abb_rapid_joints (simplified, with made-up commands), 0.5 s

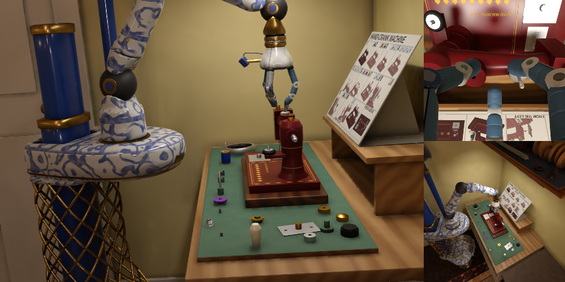R joints -5 24 7 92 -3 64 -70, 532 85 254, 0 0 -100, 13 99 0, 35, tips 0 -26 147, 22 13 147, -22 13 147. Torso joints 519. Base. Camera 952 -1275 482, -41 88 -23, 91 41 -7
MoveAbsJ [-5.1,24.2,6.9,91.5,-3.1,64.2,-69.9], v10, fine, tool0;
g_MoveTo 34.7;
Set_thumb [0.0,-25.5,146.9];
Set_index [21.8,12.9,146.5];
Set_middle [-21.6,12.9,147.0];
Set_torso [518.9];
Set_base [0.0,0.0,0.0];

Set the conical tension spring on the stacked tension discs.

MoveAbsJ [7.4,21.1,4.0,100.4,-1.8,58.5,-85.2], v300, fine, tool0;
g_MoveTo 34.8;
Set_thumb [0.0,-24.7,146.9];
Set_index [21.7,13.4,146.5];
Set_middle [-21.0,12.4,146.9];
